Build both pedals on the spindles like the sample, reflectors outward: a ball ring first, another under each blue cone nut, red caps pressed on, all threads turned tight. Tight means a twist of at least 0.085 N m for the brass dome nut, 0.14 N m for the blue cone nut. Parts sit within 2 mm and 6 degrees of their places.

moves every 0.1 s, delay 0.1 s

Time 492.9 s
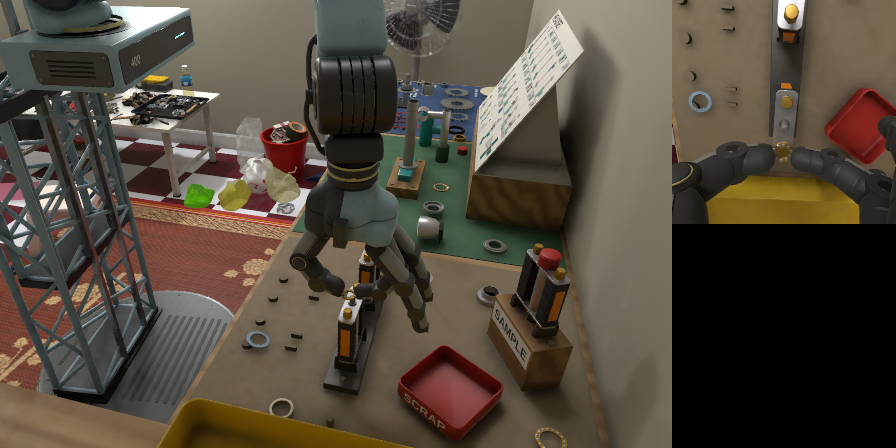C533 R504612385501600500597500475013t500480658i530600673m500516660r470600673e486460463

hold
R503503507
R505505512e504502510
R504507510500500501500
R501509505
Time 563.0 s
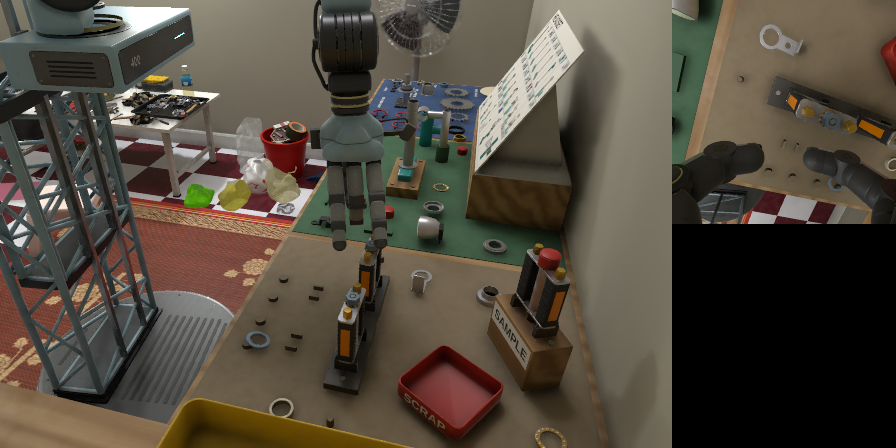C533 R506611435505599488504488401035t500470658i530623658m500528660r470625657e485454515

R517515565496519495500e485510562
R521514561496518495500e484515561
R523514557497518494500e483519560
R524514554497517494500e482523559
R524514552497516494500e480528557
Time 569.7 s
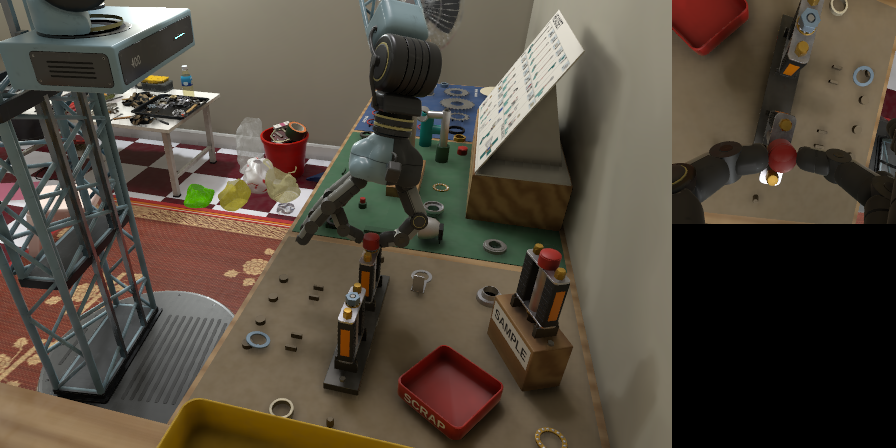C533 R512616421484595475401485507023t500474658i530606670m500521660r470606671e498492535

hold
R499502500
Re500502503
hold
Rt500503499m500496499
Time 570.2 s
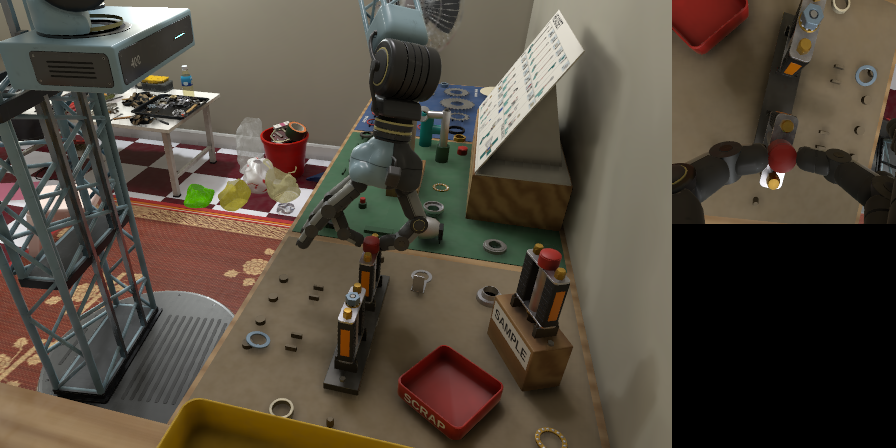C533 R512617421484595475401485507023t500474658i530606670m500521660r470606671e498494535

Ri500499500r500499500
Rt500501500m500499500r500499500
Rt500499500i500501500m500501500r500501500
Ri500501500r500501500
Rt500499500m500501500
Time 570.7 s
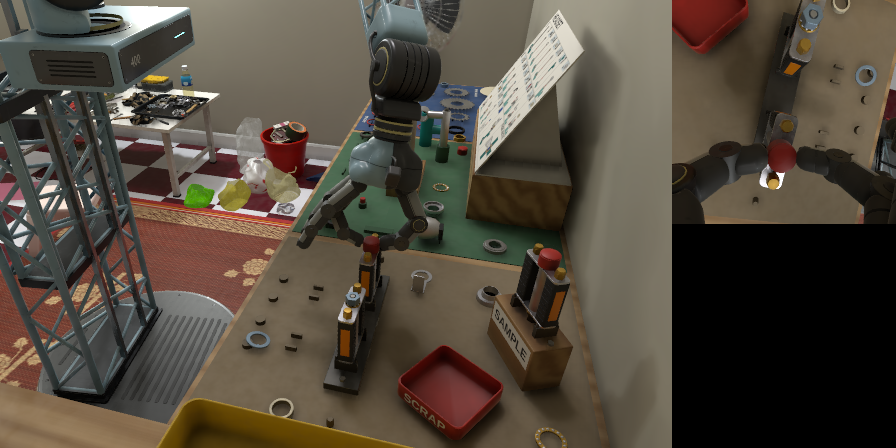C533 R512617421484595475401485507023t500474658i530605671m500521660r470605671e498494535

Rt500499500m500502500
Rt500497500m500503500
Rt500497500
Rt500497500
Rt500499500i500502499m500502500r500502499
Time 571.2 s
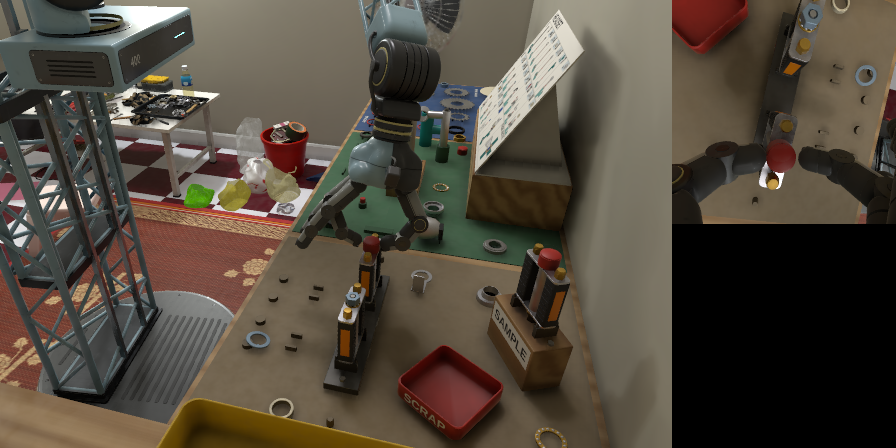C533 R512617421484595475401485507029t500472658i530607670m500523660r470606671e498494535

R500500500500500499500t500501500i500510493r500510493
R500497500504500497500i500513490r500514490
R500494500509500494500i500513490r500514490
R500492498512500493500i500509493r500510493
R500492498513500493500i500506496r500505496
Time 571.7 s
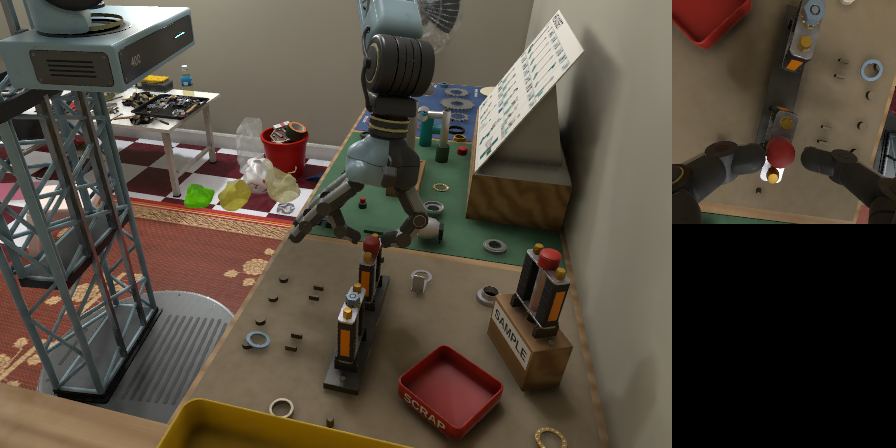C533 R512616422489598482401490506031t500471658i530620661m500526660r470621660e498488530

R500492500513500492500i500503497r500502498
R500493499511500493500r500502498
R499496499507500496500i500501499
R500499500r500503497
hold
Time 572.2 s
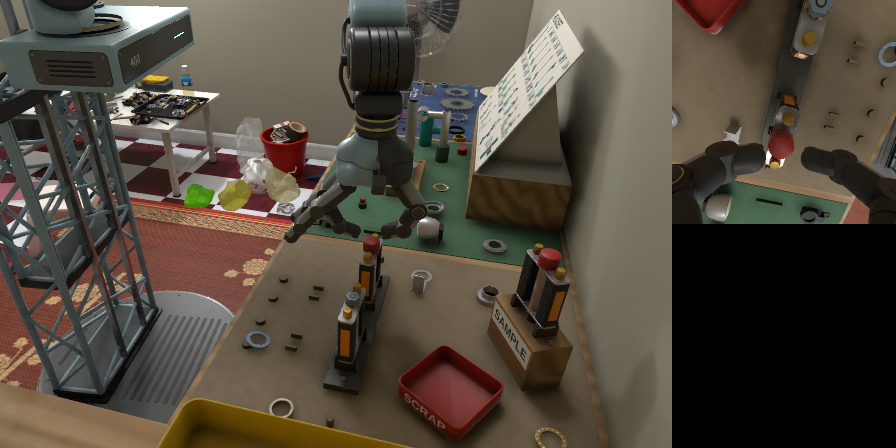C533 R512612422500600500400500505031t500471658i530624657m500526660r470622659e497474513

Rt500502500m500498499r500502498
Rt500505500m500494499
Rm500495500r500503497
Rt500504500m500495500
Rt500503500m500495500
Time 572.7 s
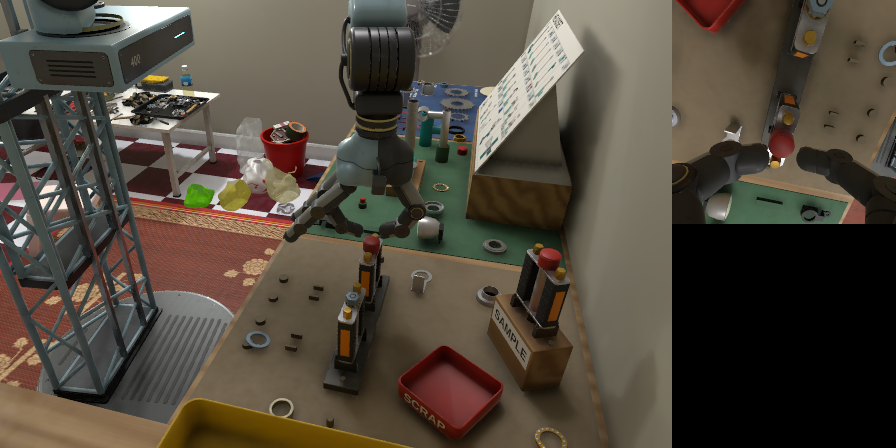C533 R512612422500600500400500506023t500475658i530625657m500521660r470621660e497474513

Rt500503500m500495500
Rt500503500m500495500
Rt500504500m500495500
Rt500504500m500495500
Rt500504500m500495500
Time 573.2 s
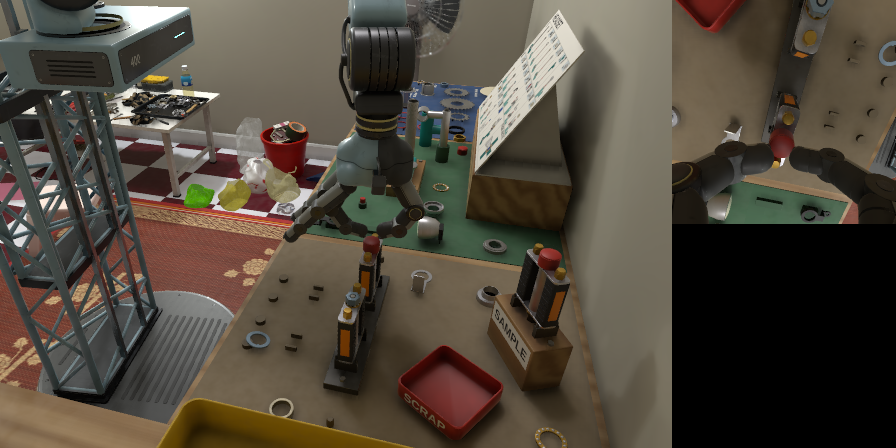C533 R512612422500600500400500506012t500479658i530625657m500514660r470621660e497474513

Rt500504500m500495500
Rt500505500m500495500
Rt500505500m500496500
Rt500505499
Rt500505499
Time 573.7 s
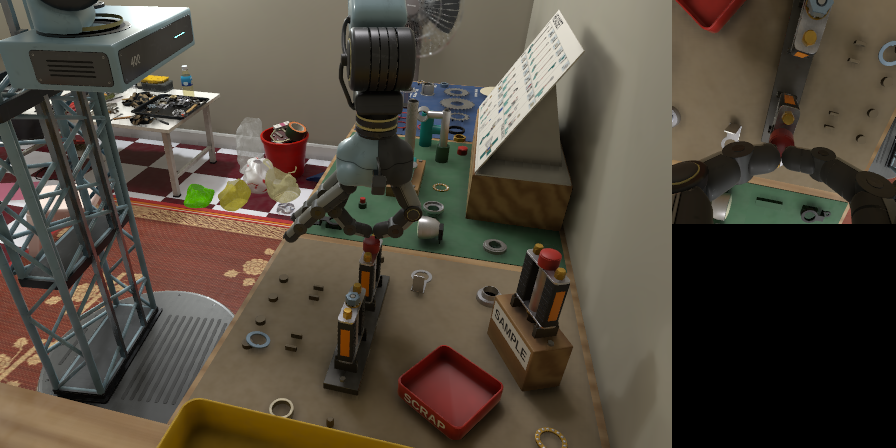C533 R512612422500600500400500506000t500485658i530625657m500507660r470621660e497474513

R500504500t500505500
R500508500t500502500e502506500
R500510500t500501499i500497503m500496498r500502498e502506500
R500509500t500501498i500493506r500499501e502505499
R500511501t500505496i500493506m500489494r500498501e502505498
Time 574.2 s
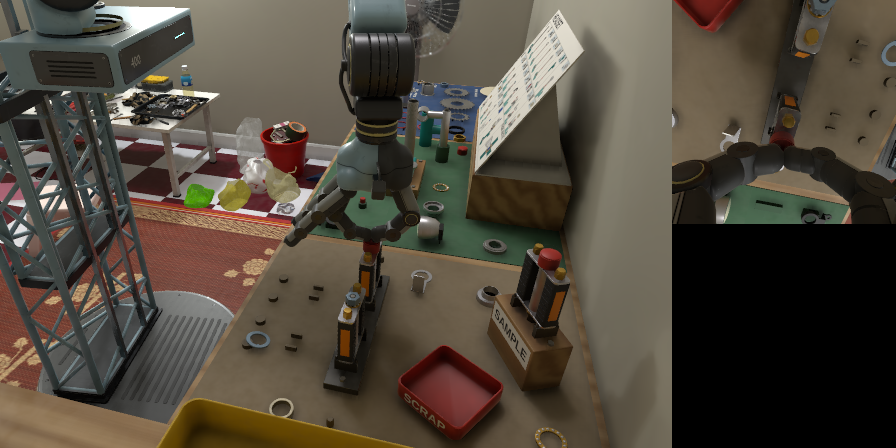C533 R512614422500600500400500506000t500488658i530624658m500508660r470621661e498476513

R500513501t500511494i500492506m500482490r500497503e502505498
R500514501t500512494i500492506m500479488r500494505e503507498
R499516501i500492506m500480489r500492506e503507498
R499516501i500492505r500492506e503508498
R498517501i500492505r500493505e503509498
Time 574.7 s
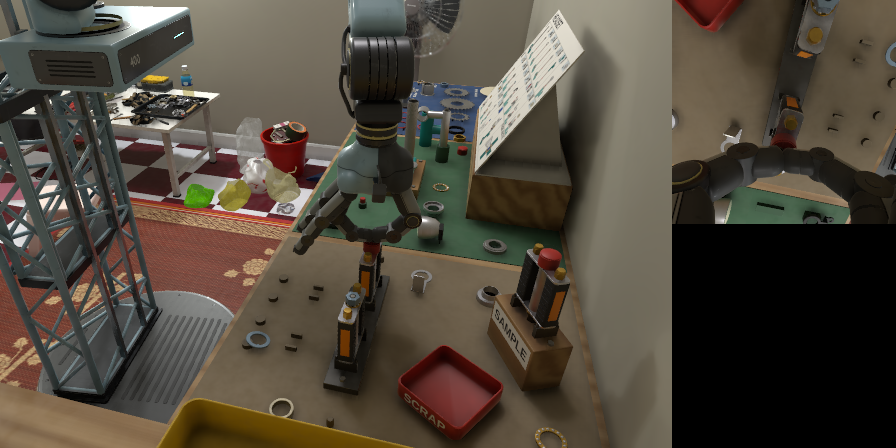C533 R513615421501600499400501506000t500489654i530612667m500506656r470613667e498477512

Ri500492505m500481491r500494504e504510498
Ri500492505r500496502
R498516501501500501500i500492504
Ri500495502r500497501
R498515501t500510498i500496502m500483493r500495503
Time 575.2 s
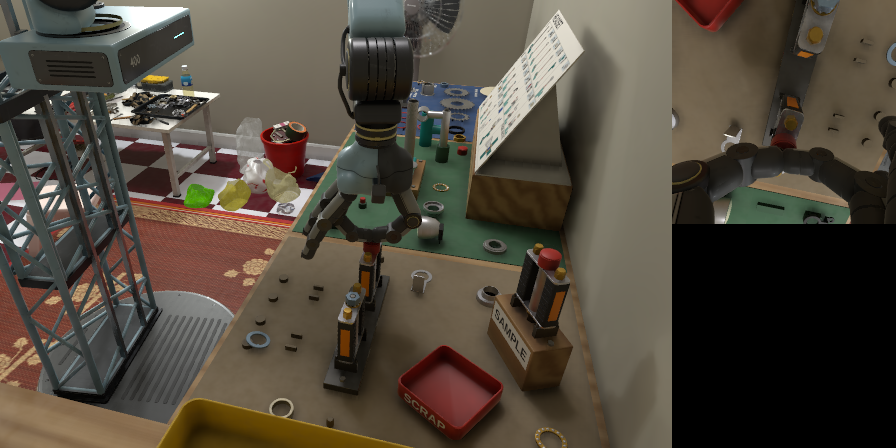C533 R513615421501600500400501506000t500489654i530601674m500506656r470606671e498477512

R498510501t500507499i500496502m500487496r500493504
R498505501t500506500m500489497
R498500501t500503501i500505497m500494499r500503498
R499496501t500500502i500517490m500501501r500514491
R500495500t500494502i500528482m500510502r500523484
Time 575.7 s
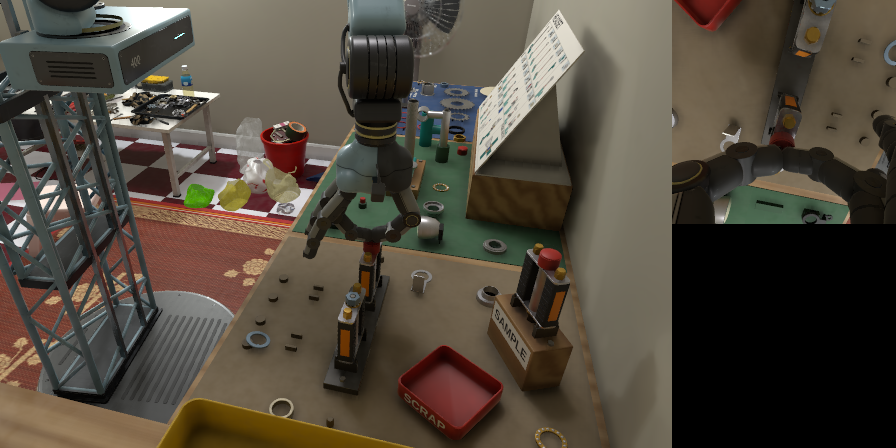C533 R512614422500600500400500506000t500488657i530598675m500506659r470601674e497476512

R500495499t500491501m500513501r500519486
Rt500488502i500514489m500515501r500513490
R500501500t500487500m500514500r500506495
R500508501t500489500m500510500e502505502
R500513500m500506500e504509501
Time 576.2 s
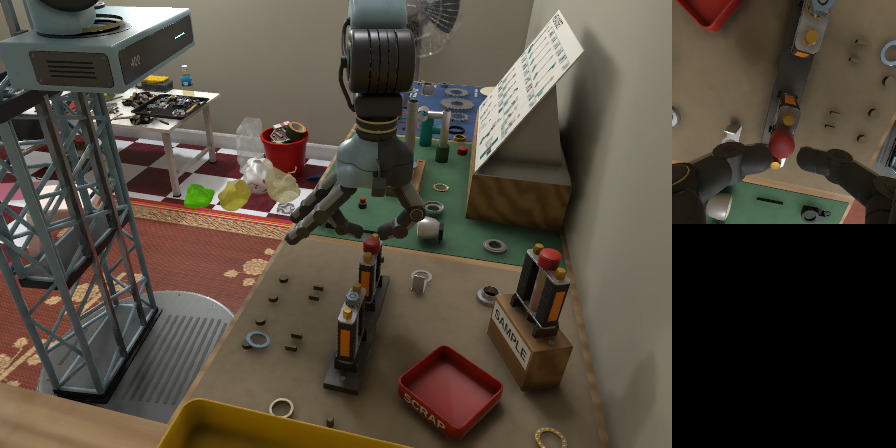C533 R512613422500600500400500506021t500477658i530623659m500522660r470624657e497474512

R500515500
R500512500
R499508500
hold
hold
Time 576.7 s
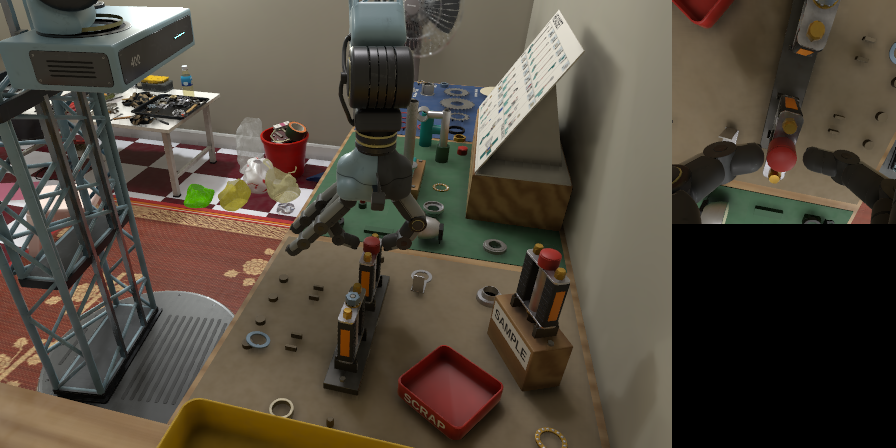C533 R512618422500600500400500506035t500470658i530623659m500528660r470625657e499479512

Rt500504500i500502498m500498500
Rt500507500m500495500
hold
Rt500499500m500495500
Rt500498500m500495500
Rm500495500
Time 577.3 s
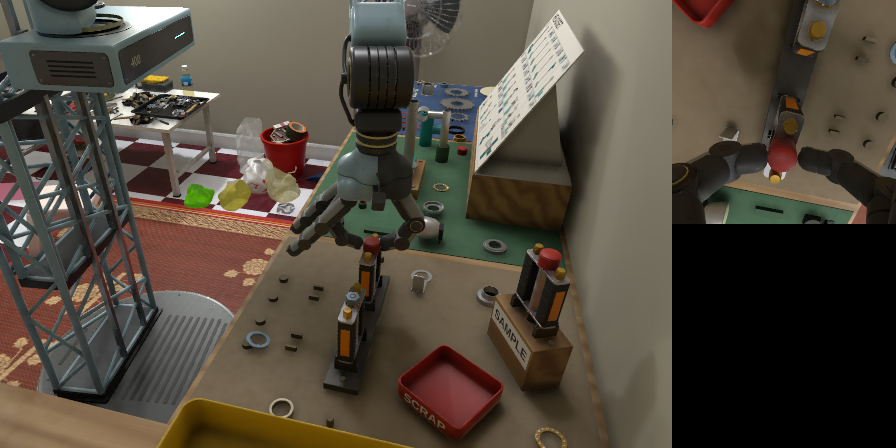C533 R513618422500600500400500506026t500473658i530622659m500522660r470625657e499478512

Rm500495500
Rt500502499i500502498m500499499
Rt500504498i500499501m500497498r500494505
Ri500496503r500493506
Rt500504499i500495504m500496498r500493506
R500500500i500495504r500492506
